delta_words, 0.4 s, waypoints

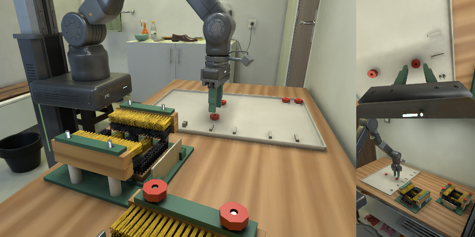R 111 251 708, 0 100 0, -47 0 -88, 40. Base. Camera 301, 0 38 92, 100 1 0

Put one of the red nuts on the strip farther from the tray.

R down 30 near 1 ccw 1 B500500500
